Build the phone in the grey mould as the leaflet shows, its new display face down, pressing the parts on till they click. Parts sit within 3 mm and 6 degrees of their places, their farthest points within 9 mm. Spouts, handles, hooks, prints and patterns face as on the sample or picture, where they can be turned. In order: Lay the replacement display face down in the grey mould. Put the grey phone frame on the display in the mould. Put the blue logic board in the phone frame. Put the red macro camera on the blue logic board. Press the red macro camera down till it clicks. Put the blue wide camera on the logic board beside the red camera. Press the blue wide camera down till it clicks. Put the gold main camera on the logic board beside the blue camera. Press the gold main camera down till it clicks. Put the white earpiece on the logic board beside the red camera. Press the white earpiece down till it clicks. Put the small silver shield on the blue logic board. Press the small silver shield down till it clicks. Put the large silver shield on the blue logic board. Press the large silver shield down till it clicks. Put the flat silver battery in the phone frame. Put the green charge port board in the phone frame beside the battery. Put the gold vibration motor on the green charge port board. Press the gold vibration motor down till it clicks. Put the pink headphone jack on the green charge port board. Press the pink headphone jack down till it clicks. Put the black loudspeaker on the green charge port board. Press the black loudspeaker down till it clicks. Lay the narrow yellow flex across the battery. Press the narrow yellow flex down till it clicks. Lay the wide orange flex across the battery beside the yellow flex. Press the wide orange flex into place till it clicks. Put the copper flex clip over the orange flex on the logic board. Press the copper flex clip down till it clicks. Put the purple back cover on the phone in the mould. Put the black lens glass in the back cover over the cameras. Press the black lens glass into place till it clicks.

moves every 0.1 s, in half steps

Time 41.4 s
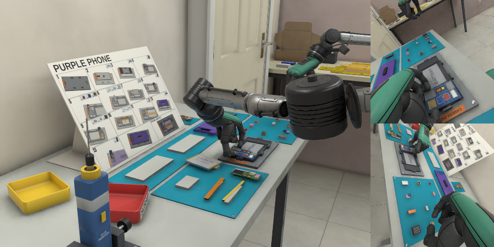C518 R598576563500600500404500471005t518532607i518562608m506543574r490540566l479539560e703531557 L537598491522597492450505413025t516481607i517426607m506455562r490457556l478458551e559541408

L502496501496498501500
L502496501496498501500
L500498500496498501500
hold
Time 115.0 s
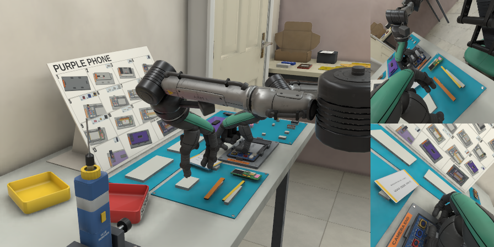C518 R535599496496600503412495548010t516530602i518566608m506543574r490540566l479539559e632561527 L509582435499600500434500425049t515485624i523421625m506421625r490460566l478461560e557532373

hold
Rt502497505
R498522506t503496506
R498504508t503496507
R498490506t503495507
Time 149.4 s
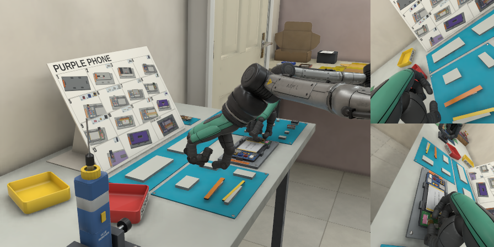C518 R559599516498600501429499430004t517533606i518561608m507543573r490541564l478539558e657557548 L514582432500600500594500465006t518468606i518438608m507456574r490460566l479461560e571525344

Rr500500502l501500501
Rl501500501
R500498500r500499501
R500494500
R500492500t500495501i499505500
R499490497
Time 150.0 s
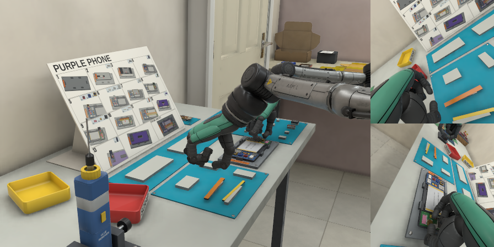C518 R559598516498600501429499430005t517532606i518562608m507543574r490540566l479539559e657557549 L514582432500600500594500465006t518468606i518438608m507456574r490460566l479461560e571525344

R497494495499500502500
R493496489499500504500i500501500
R489500488497500503500
R486498485497500503500
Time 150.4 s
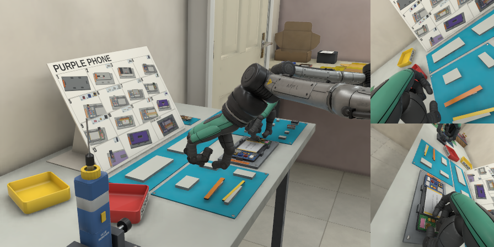C518 R557597514496600500429497430011t517528607i517566608m507543574r490540566l479539559e656557548 L514582432500600500594500465006t518468606i518438608m507456574r490460566l479461560e571525344

R488500490497500503500
R494502494
R501506498
R501508498
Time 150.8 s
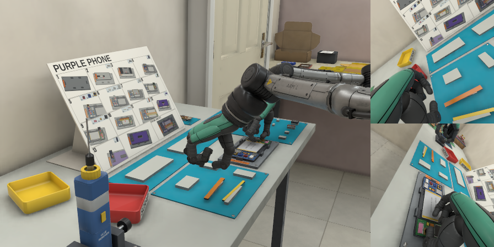C518 R556597512495600498429495430011t517528607i518566608m507543574r490540566l479539559e655558547 L514582432500600500594500465006t518468606i518438608m507456574r490460566l479461560e571525344

R500514500
R500520500
R502528501
R500532500
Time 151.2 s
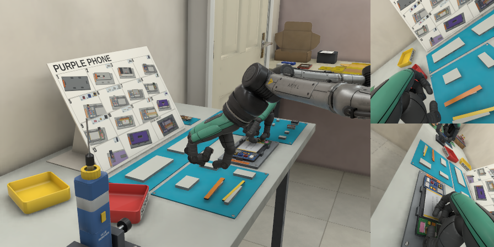C518 R556599513494600498429495430010t517529605i518566608m507543574r490540566l479539559e656558547 L514582432499600500594501465006t518468606i518438608m507456574r490460566l479461560e571525344

R500534500
R499534497
Rt501498504
Rt500497505
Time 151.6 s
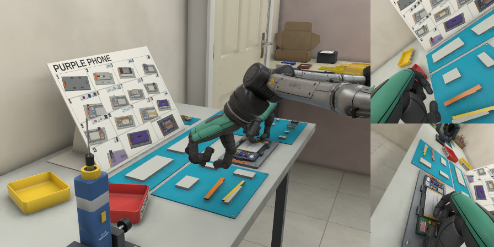C518 R556599513494600499429495430010t517530603i518565607m507543574r490540566l479539559e655559547 L515582432499600500594501465006t518468606i518438608m507456574r490460566l479461560e571525344

R499524497t500497506i499500502
R499508497
R501492498t500496506
R502480501501500498500
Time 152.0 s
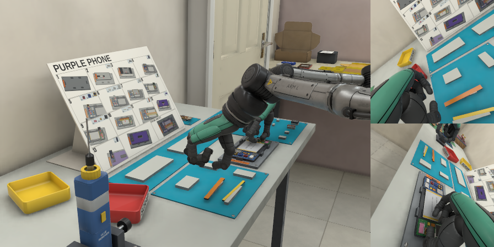C518 R556598512495600499429496430012t517528608i517566609m507543574r490540566l479539559e655558547 L514582432500600500594500465006t518468606i518438608m507456574r490460566l479461560e571525344

R508476509503502497500
R516478515506502495500t500500499i500500499
R518488516t500502497
hold
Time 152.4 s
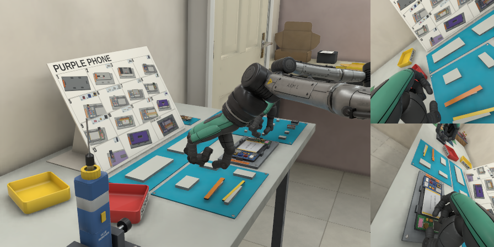C518 R559594515498600502428499430012t517527607i517566608m507543574r490540566l479539559e656556549 L514582432500600500594501465006t518468606i518438608m507456574r490460566l479461560e571525344

R503498503
hold
hold
R499490510500498500500
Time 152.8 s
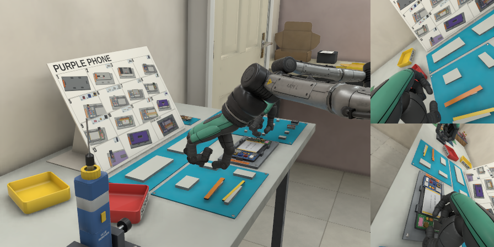C518 R559594515498600501428499430012t517528607i517566608m507543574r490540566l479539559e657556549 L514582432500600500594500465006t518468606i518438608m507456574r490460566l479461560e571525344

R499482523500494500500
R499478550501492498500
R498482575499488497500e494478506
R498488596499484497500e486476504
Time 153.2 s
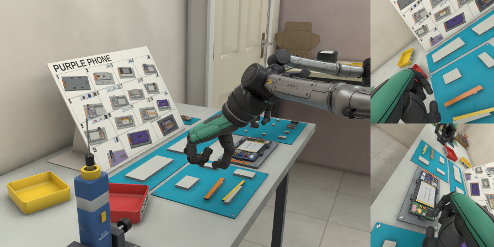C518 R558590527499600501433500426012t517528607i517566608m507543574r490540566l479539559e656553550 L514582432500600500594500465006t518468606i518438608m507456574r490460566l479461560e571525344

R498496602499478497500e477478499
R498506600501476498500
R496512595501478498500
R497516579500482500500
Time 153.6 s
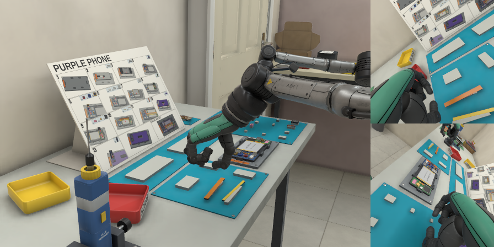C518 R558591544500600500444500417012t517528607i517566608m507543574r490540566l479539559e650549549 L514582432500600500594500465006t518468606i518438608m507456574r490460566l479461560e571525344

R498520560500484500500
R499522537500490500500
R500520521503494499500
R501514509
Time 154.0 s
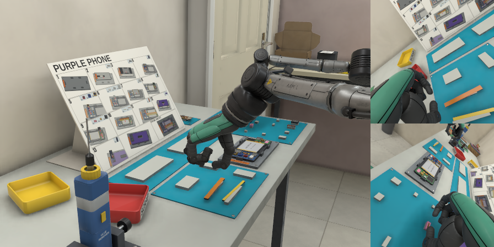C518 R558596554500600500451500413012t517528607i517566608m507543574r490540566l479539559e643547546 L514582432500600500594500465006t518468606i518438608m507456574r490460566l479461560e571525344

hold
R501500498500500500500
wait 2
R497506501
R497512503499498502500
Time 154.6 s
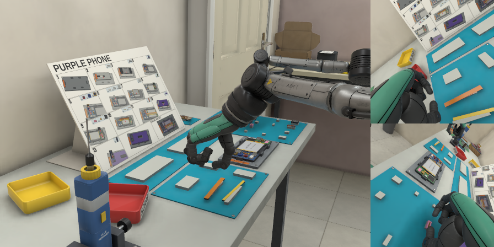C518 R558596553500600500451501413012t517528607i517566608m507543574r490540566l479539559e643547545 L514582432500600500594500465006t518468606i518438608m507456574r490460566l479461560e571525344

R497514501
R497512501
R499510502
R500506500
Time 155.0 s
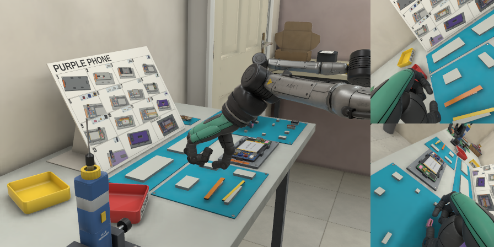C518 R557599554500600500452500412012t517528607i517566608m507543574r490540566l479539559e642548544 L514582432500600500594500465006t518468606i518438608m507456574r490460566l479461560e571525344

R500504500
hold
hold
hold
Rt500504500i500495500
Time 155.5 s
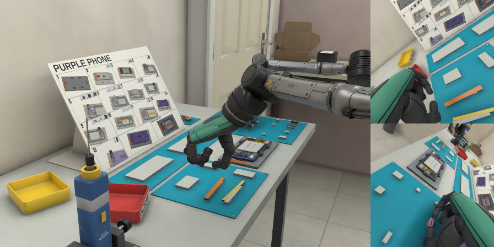C518 R557600554499600500452500412011t517528607i517565608m507543574r490540566l479539559e641548544 L514582432500600500594500465006t518468606i518438608m507456574r490460566l479461560e571525344

hold
Rt500504500i500495500
Rt500503500i500495500
Ri501495500
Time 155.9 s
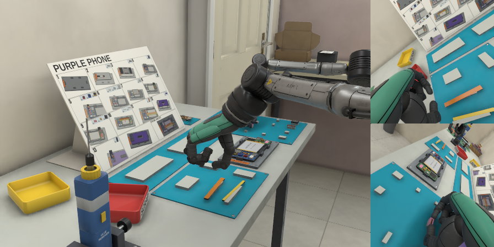C518 R557600554499600500452500412005t517532607i518560608m507543574r490540566l479539559e642548544 L514582432500600500594500465006t518468606i518438608m507456574r490460566l479461560e571525344

Rt500498499i500499499
Rt500500498i500498498m500500498r500501499l500500499
Ri500499498m500500497r500500497l500500497
Rt501503499i501497499m500500497
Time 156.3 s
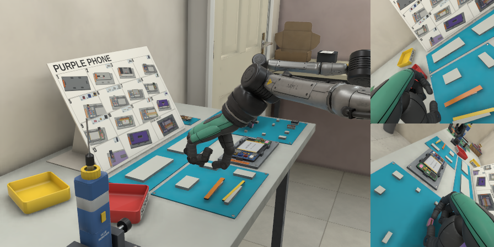C518 R557600554500600500452500412005t517531606i518559607m507543572r490540564l479539557e642548544 L514582432500600500594500465006t518468606i518438608m507456574r490460566l479461560e571525344

Rm500500497r500500497
Rr500501498l500501498
Rm500500498
Rt500501499r500501499
R501500498
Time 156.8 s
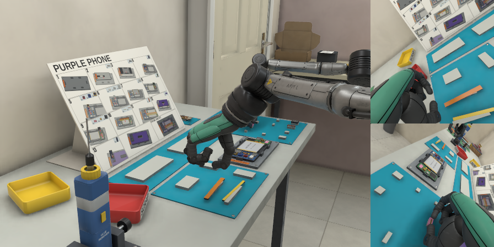C518 R557600554499600500452500412004t518532606i519560608m507543569r490541561l478540555e642548544 L514582432500600500594500465006t518468606i518438608m507456574r490460566l479461560e571525344

R502490492
R503478482
R504470459
R507470435
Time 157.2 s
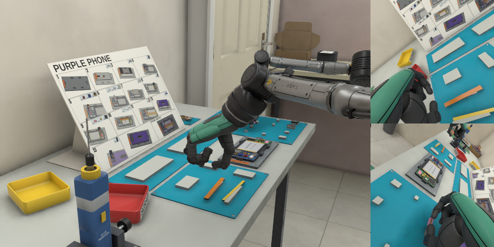C518 R558595548499600500452500412005t518532606i519559608m507543569r490541561l478540555e644549546 L514582432500600500594500465006t518468606i518438608m507456574r490460566l479461560e571525344

R510478413498502499500e535514515
R511486403498504499500
R509494402
R510500407500504500500
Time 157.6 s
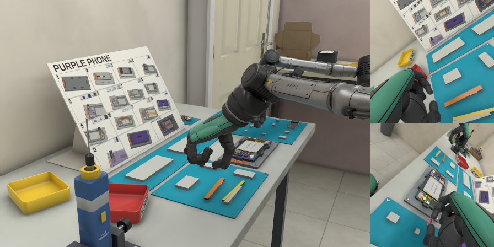C518 R560593530500600500450500413005t518532606i519559608m507543569r490541561l478540555e651552548 L514582432500600500594500465006t518468606i518438608m507456574r490460566l479461560e571525344

R509504417
R507508429
R505512445498502499500
R505514458
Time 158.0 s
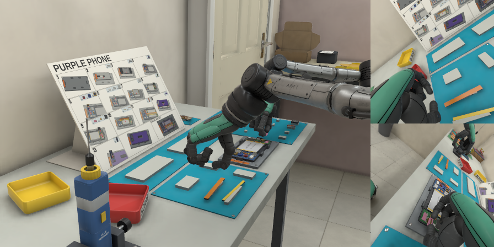C518 R561595516500600500449500414005t518532606i519559608m507543569r490541561l478540555e653555547 L514582432500600500594500465006t518468606i518438608m507456574r490460566l479461560e571525344

R504514472
R503514484500502500500
R500508494
hold
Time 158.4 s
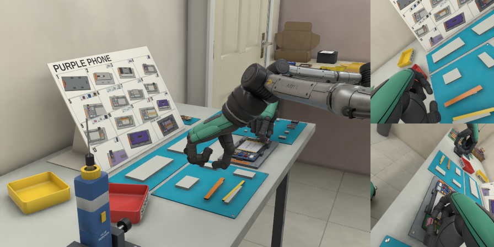C518 R561597513500600500448500415005t518532606i519559608m507543569r490541561l478540555e653557547 L514582432500600500594500465006t518468606i518438608m507456574r490460566l479461560e571525344

R500500500
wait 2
R500502500
R500504500498500499500
R500504500
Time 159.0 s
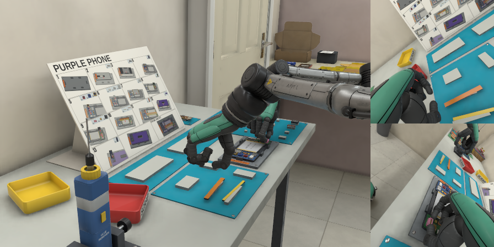C518 R561598513500600499448499415005t518532606i519559608m507543569r490541561l478540555e653557547 L514582432500600500594500465006t518468606i518438608m507456574r490460566l479461560e571525344

R500504500499500497500
hold
R500502500t499501499i500497499
Rt500501500i500499500
Rt500499500i500501500
Rt500498500i500502500
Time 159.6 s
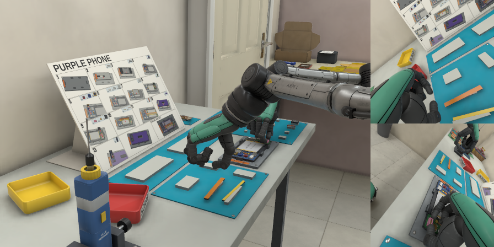C518 R561598513501600499448500415005t518532607i519560608m507543569r490541561l478540555e653557546 L514582432500600500594500465006t518468606i518438608m507456574r490460566l479461560e571525344

Rt500497500i500503500
Rt500499500i500503500m500500502r500500502l500500501
Ri499502500m500500504l500500502
hold
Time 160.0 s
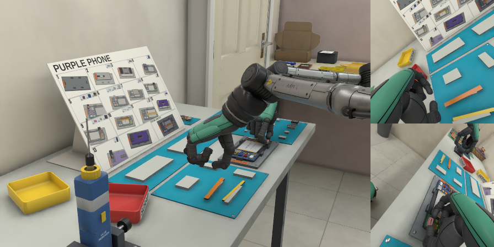C518 R561598513501600499448500415008t518530607i518563608m507543571r490541563l478540556e653557546 L514582432500600500594500465006t518468606i518438608m507456574r490460566l479461560e571525344

Rr500500502
hold
Rr500499501l501499501
hold
R500498500
R500494500
R501492498t500498500i500502500m500500501r500500501l500500501
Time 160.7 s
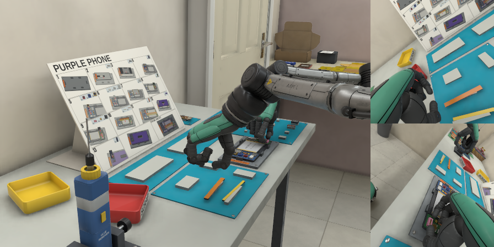C518 R561598513501600499448500415008t518530607i518563608m507543572r490540564l479539558e653557546 L514582432500600500594500465006t518468606i518438608m507456574r490460566l479461560e571525344

R501490498499498502500
R500494494m500500501r500500501
R495496488498496506500r500500501l500500501
R493500481496494507500m499500501
